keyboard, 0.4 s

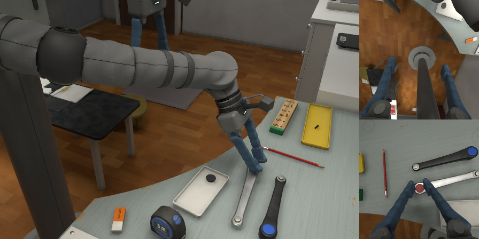R 200 545 610, 44 86 -24, -47 0 -88, 22. L -71 336 765, 0 100 0, -46 0 -89, 124. Camera 588, 1 56 83, 100 -1 0

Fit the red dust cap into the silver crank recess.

R> d1 f5 x5
